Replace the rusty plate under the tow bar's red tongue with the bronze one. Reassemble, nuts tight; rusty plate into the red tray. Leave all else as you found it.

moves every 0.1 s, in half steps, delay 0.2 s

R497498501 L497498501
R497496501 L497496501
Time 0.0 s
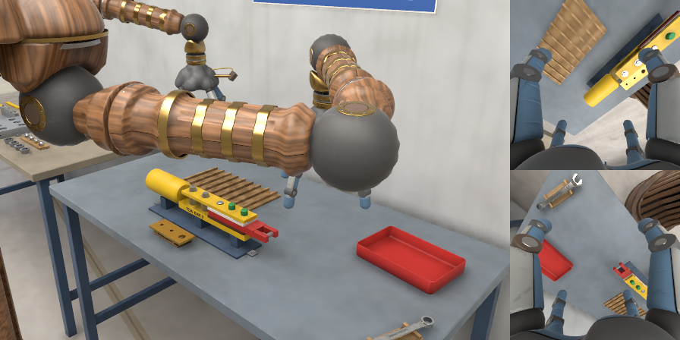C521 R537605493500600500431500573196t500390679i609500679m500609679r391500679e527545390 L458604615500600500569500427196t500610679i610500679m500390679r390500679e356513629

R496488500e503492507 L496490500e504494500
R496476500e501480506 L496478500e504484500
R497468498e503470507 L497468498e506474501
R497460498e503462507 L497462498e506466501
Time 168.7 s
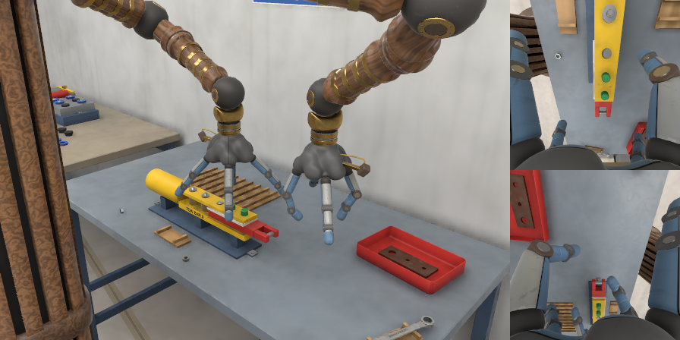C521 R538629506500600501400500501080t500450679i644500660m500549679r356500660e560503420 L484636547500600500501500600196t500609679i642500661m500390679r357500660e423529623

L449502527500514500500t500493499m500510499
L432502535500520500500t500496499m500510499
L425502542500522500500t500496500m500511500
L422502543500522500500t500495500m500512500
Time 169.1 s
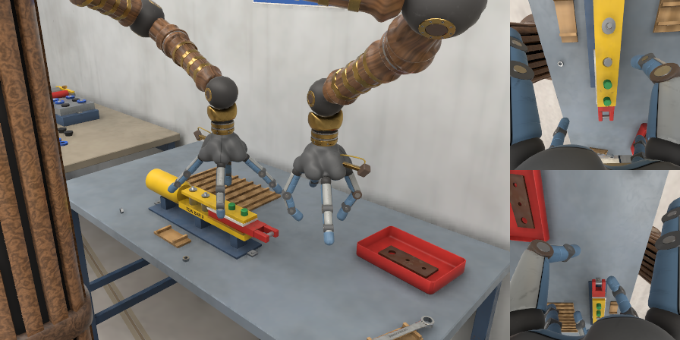C521 R539629506500600501400500501080t500450679i644500660m500549679r356500660e560503420 L476636551500600500510500600171t500594679i644500659m500404679r354500657e415526628

L421504544500522500500t500494500m500512500e447464535
L421504542499522502500t500493500m500512500
L422502543501522503500t500493500m500512500
L422504543502522501500t500492500m500512500
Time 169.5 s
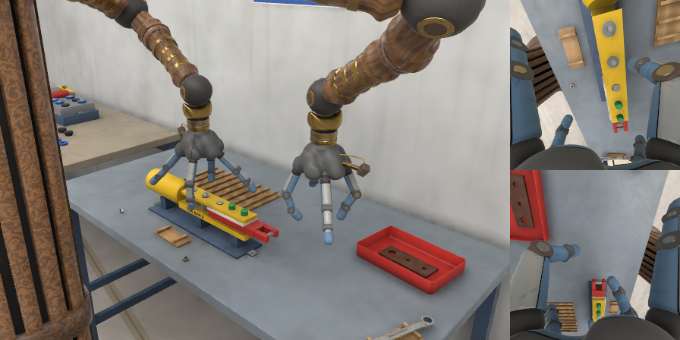C521 R538629506500600501400500501080t500450679i644500660m500549679r356500660e560503420 L462637560501600500525500597153t500589679i644500659m500416679r354500657e405521635

L422504543500522500500t500492500m500512500
L421502545499522502500t500492500m500512500
L420502543499522502500t500492500m500512500e443462518
L422504543500522500500t500492500m500512500e419482515
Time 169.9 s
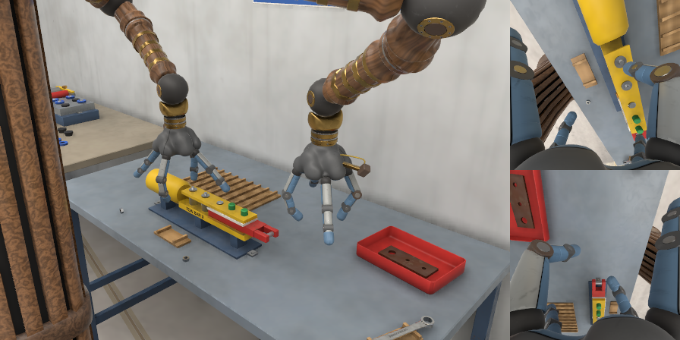C521 R538629506500600501400500501080t500450679i644500660m500549679r356500660e560503420 L445638569501600500541500591129t500579679i644500659m500430679r354500657e393513641

L424504541500522500500t500490500m500512500e395502508
L421504542502522501500t500488500m500512500e373514501
L421504542502522501500t500488500m500512497e362518492
L422504543500522500500t500488500m500512492e378504486
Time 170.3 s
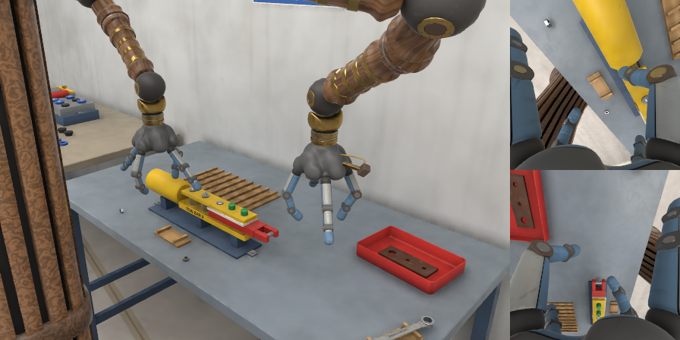C521 R538629506500600501400500501080t500450679i644500660m500549679r356500660e560503420 L426639580500600500559500581101t500567679i644500659m500446679r354500657e366509644

L422504543500522500500t500488500m500511489e382494481
L424502541500522500500t500487498m500506493e375500469
L424504541502522501500t500487492m500504493e373504461
L425504539502522501500t500488489m500504494e383506453
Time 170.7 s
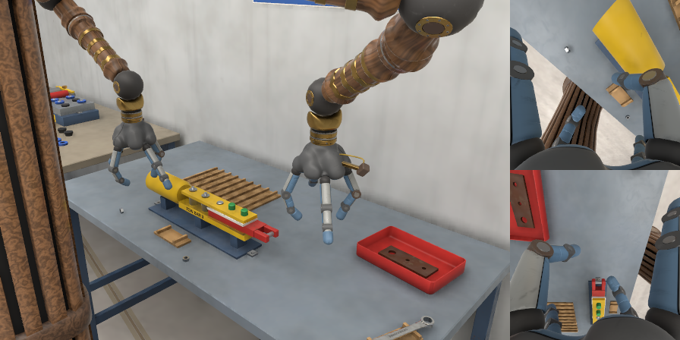C521 R538628506500600501400500501080t500450679i644500660m500549679r356500660e560503420 L411640589500600500570500571073t500553679i644500659m500460671r354500657e344509642

L430506538502520501500t500490487e395504452
L438512534500516500500t500496494e419508452
L457524522500512500500t500498496e442520460
L475536513502508501500t500499498e473530475
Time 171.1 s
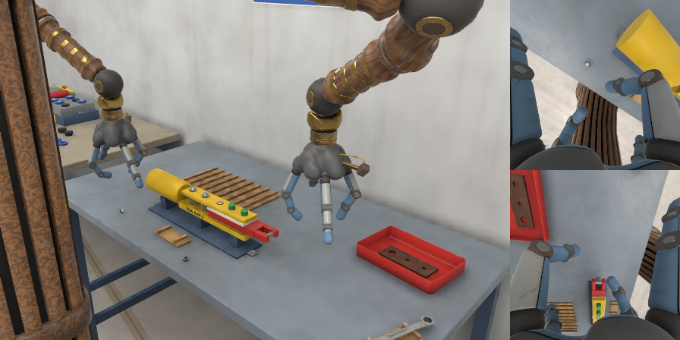C521 R538629506500600501400500501080t500450679i644500660m500549679r356500660e560503420 L393641599500600500582500557050t500535666i644500659m500466663r354500657e312510629

L487542506502504501500t500498500m500502499e485544476
L493544503t500498502i499500500m500506497r504500504e481550471
L492544502500502500500t500500499i502500498m500499500r500499500e489544476
L492544502t500500498i504500496m500498501r499500500
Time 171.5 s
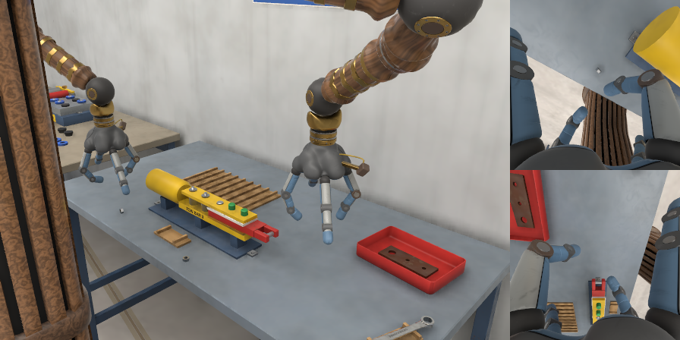C521 R538629506500600500400500501080t500450679i644500660m500549679r356500660e560503420 L388648602500600500585500552048t500534664i644500659m500467663r354500657e307516624

L492542502i503500497e501534487
L494538501i505500496e495540478
L496532500i503500497e494536477
L499526497i503500497e497532482
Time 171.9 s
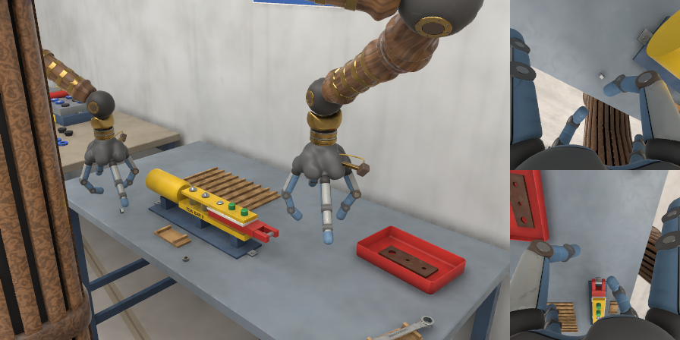C521 R538629506500600500400500501080t500450679i644500660m500549679r356500660e560503420 L387659603500600499586501551047t500534663i642500661m500467663r355500659e306524620

L498516499i504500496e499522487
L498508499
L498504499i505500496
Li505500496
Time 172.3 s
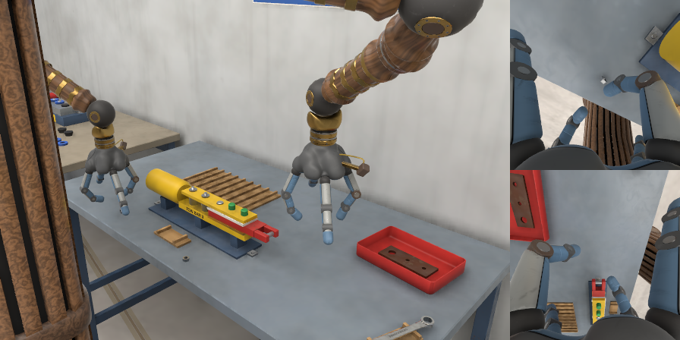C521 R538629506500600500400500501080t500450679i644500660m500549679r356500660e560503420 L386665603500600499586501551048t500534663i641500662m500466663r354500657e304531615

Li504500496
Li501500499
Li502500498
hold
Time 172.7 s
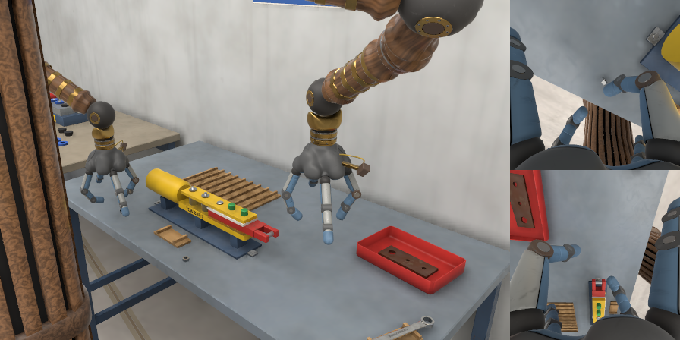C521 R538629506500600500400500501080t500450679i644500660m500549679r356500660e560503420 L386665603500600500586500551048t500534663i644500659m500466663r354500657e304531615

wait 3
L501498498
hold
L501500498
hold
hold
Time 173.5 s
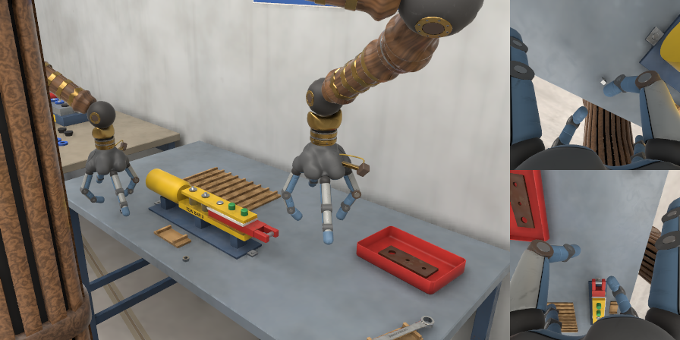C521 R538629506500600500400500501080t500450679i644500660m500549679r356500660e560503420 L386665603500600500586500552048t500534663i644500659m500466663r354500657e305531615

Li502500498
L503504499501502498500t500496500m500505500
L508510503
L513514506m500505500
L516518508m500505500
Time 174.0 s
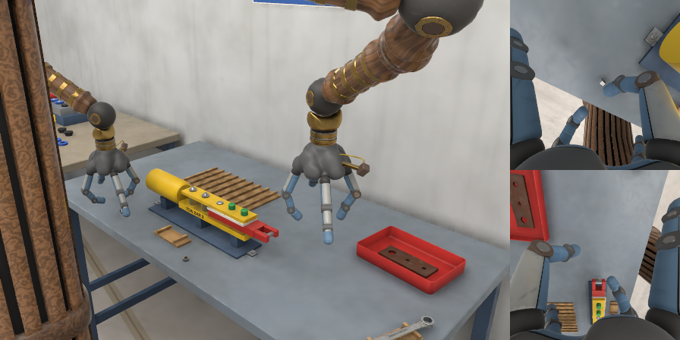C521 R538629506500600500400500501080t500450679i644500660m500549679r356500660e560503420 L387666603500600500586500551044t500532663i643500660m500468663r354500657e305532615

L516520508t500494500m500505500
L513522506502502501500t500496499i502500498m500503498r501500501e518520502
L508522503t500498500i503500497m500502500r500500501e516520498
L503522499t500499499i503500497m500502499e509518497
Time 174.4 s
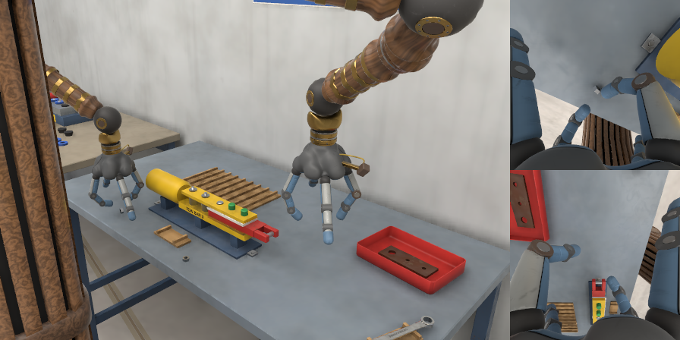C521 R538629506500600500400500501080t500450679i644500660m500549679r356500660e560503420 L391671605500600500586500550032t500526663i643500660m500475663r354500657e310536616

L497520498t500496498i501500499m500507497r505500504
L493516496t500499500i503500497m500501500r501500500
L492506495t500497498i501500499m500505497r501500501
L488500492t500501501i505500496m500497502r495500496e490504489
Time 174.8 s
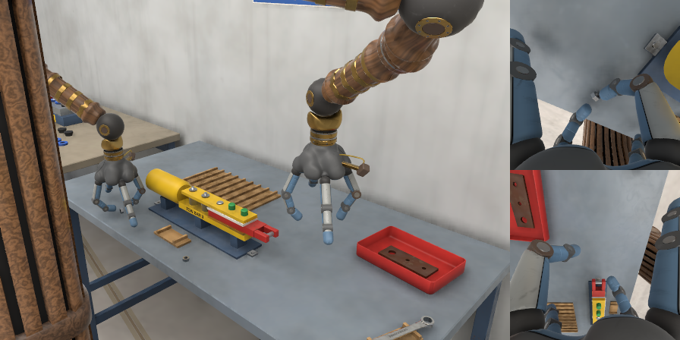C521 R538629506500600500400500501080t500450679i644500660m500549679r356500660e560503420 L391676605500600501587500550025t500523661i641500662m500479661r360500663e311539615

L488498492t500501501m500497502e483508482
L488500492r496500496e482510479
L488500492r497500497e482510479
L488496492r497500497e485508483
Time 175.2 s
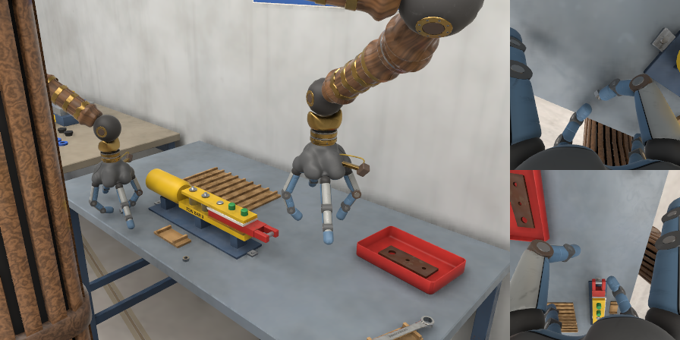C521 R538629506500600500400500501080t500450679i644500660m500549679r356500660e560503420 L389676604500600501587500550028t500524662i645500658m500477662r356500660e308541612

L493490496r495500496e489502491
L500482500
L506476502r497500497
L508474503
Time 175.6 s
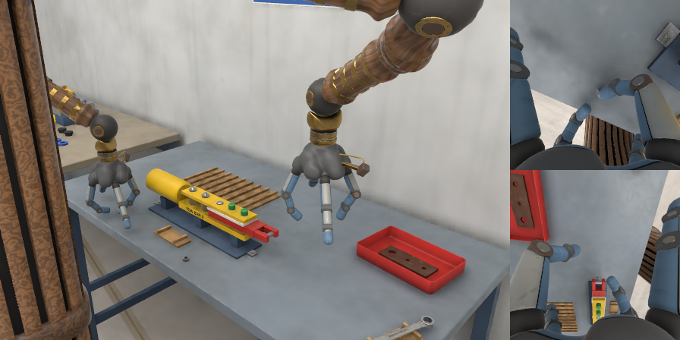C521 R538628506500600500400500501080t500450679i644500660m500549679r356500660e560503420 L387674603500600501587500550029t500524662i646500657m500476663r354500658e305541609

L505476503
L504482500
hold
L500498500
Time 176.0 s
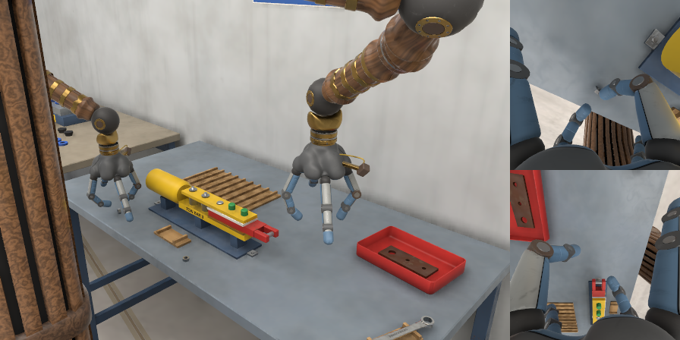C521 R538629506500600500400500501080t500450679i644500660m500549679r356500660e560503420 L389669604500600501587500550029t500524662i646500657m500476663r354500657e305538611

hold
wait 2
L500506500
L500514500498500499500
L500520500
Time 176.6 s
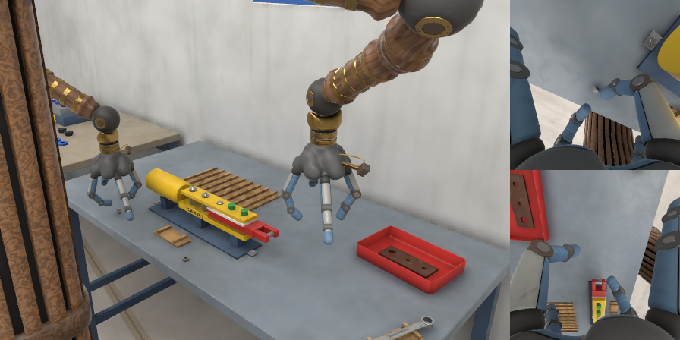C521 R538629506500600500400500501080t500450679i644500660m500549679r356500660e560503420 L389670604500600501587500550029t500524662i646500657m500476663r354500657e305538612

L502524501e509518494
L500526500
L498524499
L498516496
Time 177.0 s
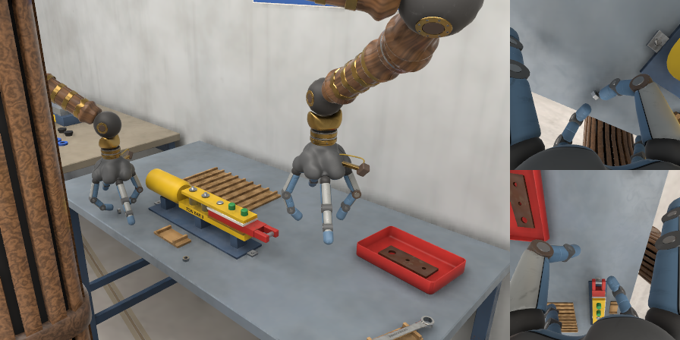C521 R538629506500600500400500501080t500450679i644500660m500549679r356500660e560503420 L390675605500600500587500550029t500524662i646500657m500476663r354500657e307541611

L494508494
L492502495
L492498495
L492496495
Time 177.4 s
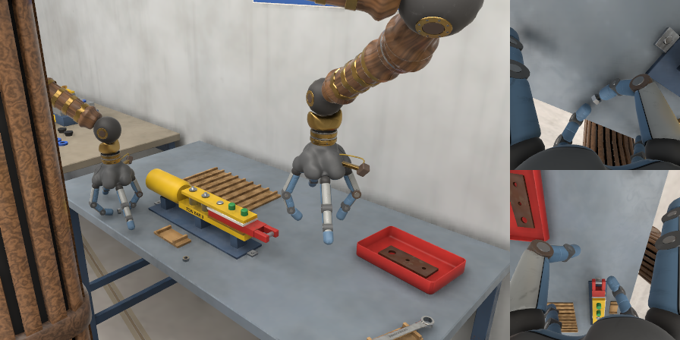C521 R538629506500600500400500501080t500450679i644500660m500549679r356500660e560503420 L389678604500600500587500550029t500524662i646500657m500476663r354500657e307542610

L493496496
L493494496
L493494496e492500495
L492494495e490504489
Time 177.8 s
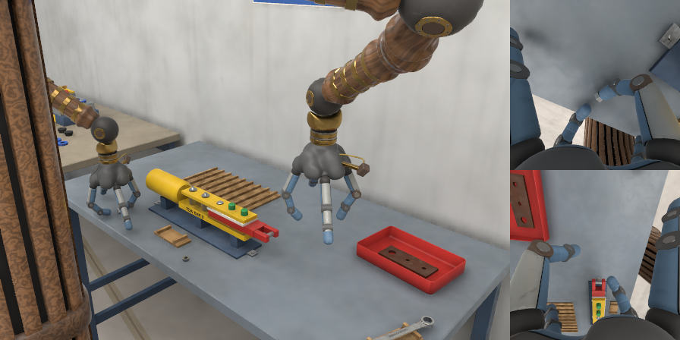C521 R538629506500600500400500501080t500450679i644500660m500549679r356500660e560503420 L387677604500600500587500550029t500524662i646500657m500476663r354500657e306542610

L492496495e489504488
L490496494e488506485
L488498492e486508481
L488498492e485508479
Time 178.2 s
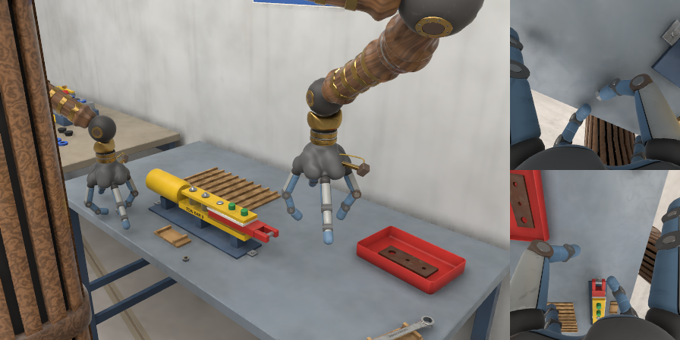C521 R538629506500600500400500501080t500450679i644500660m500549679r356500660e560503420 L386676603500600500587500550029t500524662i646500657m500476663r354500657e303542607

L490496494e487508480
L497488498e493500493
L505480503e501494506
L510476506e505492510
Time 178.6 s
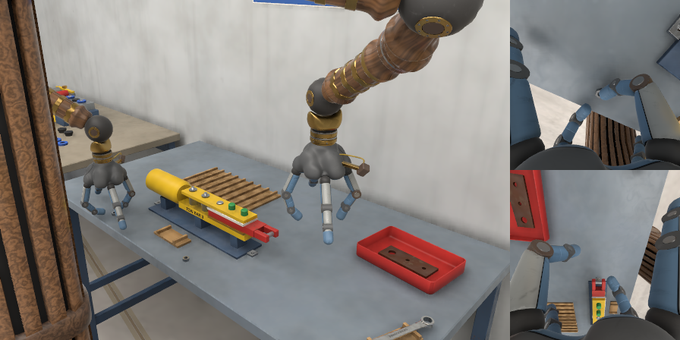C521 R538629506500600500400500501080t500450679i644500660m500549679r356500660e560503420 L384675601500600500587500550029t500524662i646500657m500476663r354500657e300543603

L511476505e504492512
L509480504e505494510
L508484503
L503490502
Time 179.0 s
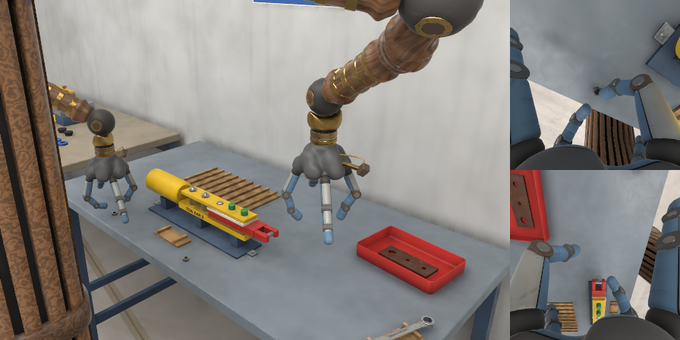C521 R538629506500600500400500501080t500450679i644500660m500549679r356500660e560503420 L386670603500600500587500550029t500524662i646500657m500476663r354500657e300541604

hold
hold
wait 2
L499506497
L499516497
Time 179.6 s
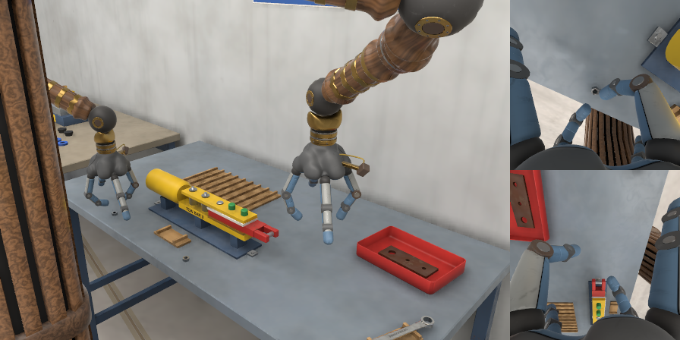C521 R538629506500600500400500501080t500450679i644500660m500549679r356500660e560503420 L387669604500600500587500550029t500524662i646500657m500476663r354500657e300541605

L498524496
L498530496
L499528497e510520492
L498522499
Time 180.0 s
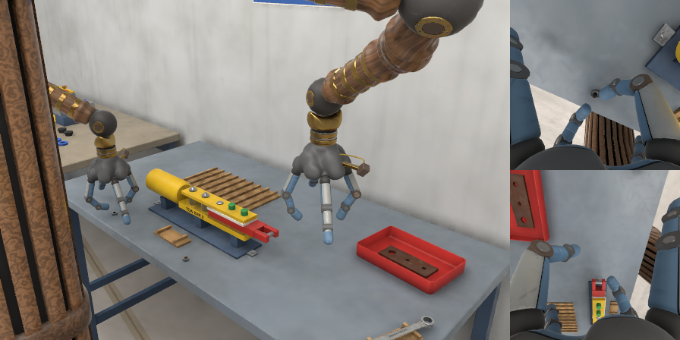C521 R538629506500600500400500501080t500450679i644500660m500549679r356500660e560503420 L387674603500600500587500550029t500524662i646500657m500476663r354500657e302543604

L499516497
L498512499
hold
hold
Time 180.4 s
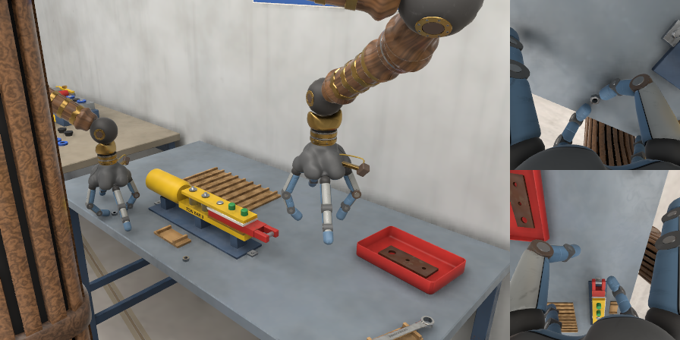C521 R538629506500600500400500501080t500450679i644500660m500549679r356500660e560503420 L387678603500600500587500550029t500524662i646500657m500476663r354500657e303546603

hold
Lt500495500m500505500
hold
Lm500505500
Lt500495500m500505500
Lm500505500
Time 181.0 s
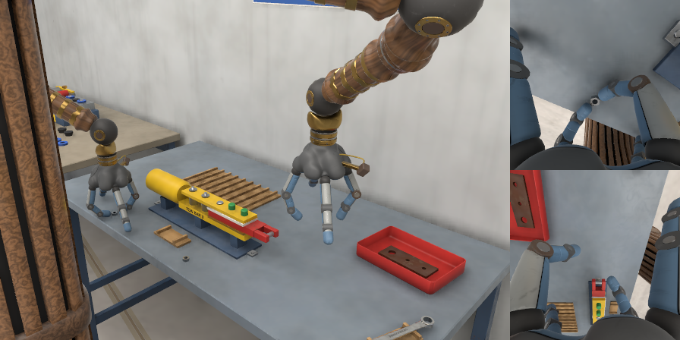C521 R538629506500600500400500501080t500450679i644500660m500549679r356500660e560503420 L387678603500600500587500550021t500520662i646500657m500480663r354500657e303546603

Lt500495500m500505500
Lt500500499m500501499r501500501
Lt500499498i498500502m500503497r503500503
Lt500497497i493500506m500506495r507500506
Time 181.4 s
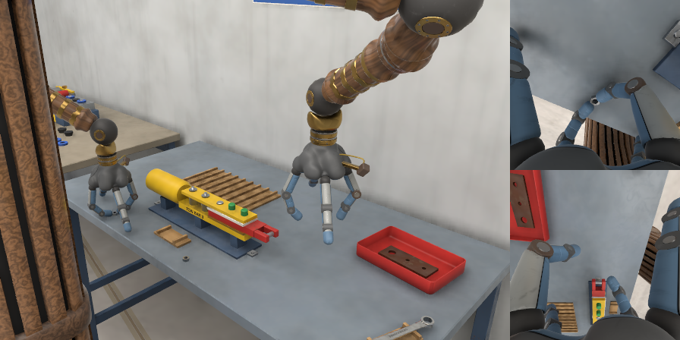C521 R538629506500600500400500501080t500450679i644500660m500549679r356500660e560503420 L387678603500600500587500550013t500516663i646500657m500484664r354500657e303546603

Lr507500506
Li492500506m500505497r508500506
Li492500506r508500506
Li492500506r508500506
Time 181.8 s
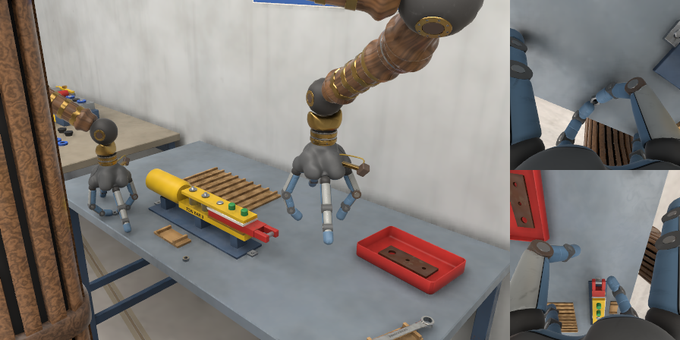C521 R538629506500600500400500501080t500450679i644500660m500549679r356500660e560503420 L387678603500600500587500550012t500516662i641500662m500485662r359500662e303546603

Lt500498499i492500505m500503498r508500505
Li492500505r508500505
L498500499
L498498499t500497499i492500505m500504498r508500505
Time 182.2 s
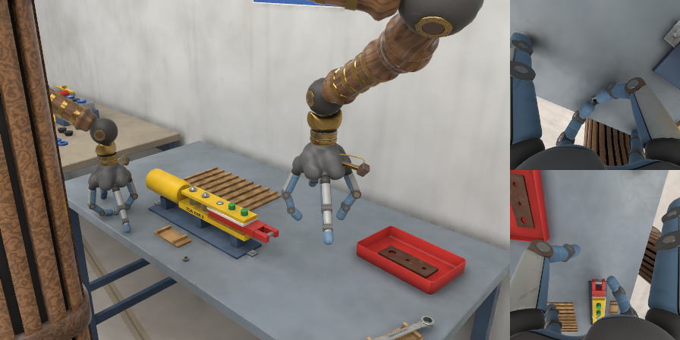C521 R538629506500600500400500501080t500450679i644500660m500549679r356500660e560503420 L387678603500600500587500550011t500516662i635500667m500485662r366500667e303546603

L502486497500498500500t500497498i492500505r508500505
L508470495500494500500i492500505r508500505
L520450494500486500500t500496497i492500505m500505497r508500505e493498496
L535428489500478500500i492500504r507500504e495504492
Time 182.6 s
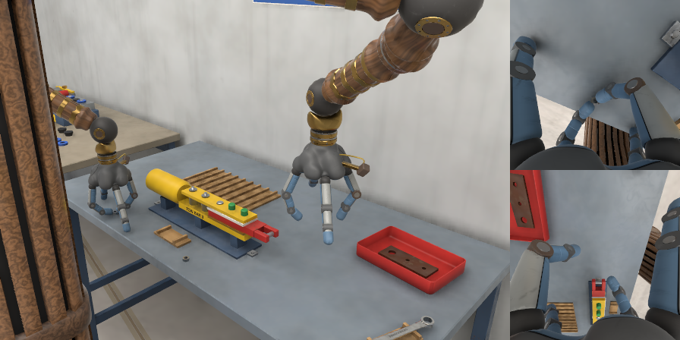C521 R538629506500600500400500501080t500450679i644500660m500549679r356500660e560503420 L387677603500600500586500550011t500516662i628500671m500485662r372500671e302545604

L542414487500474500500e499506494
L546410487500472500500e504508498
L552412486500470500500i497500501e514518497
L557420485499466502500e527532496
